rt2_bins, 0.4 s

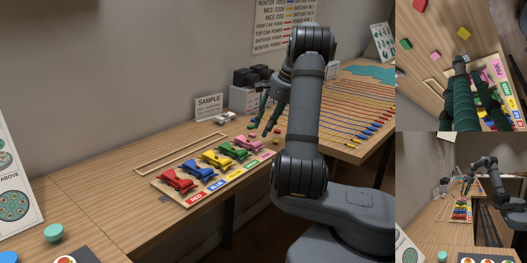R 496 -242 931, 30 6 -95, -92 -23 -30, 42. Base. Camera -52 613 1383, 65 -63 -43, -69 -72 0

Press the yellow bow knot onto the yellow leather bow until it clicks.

0 117 95 113 124 142 157 171 128 128 128
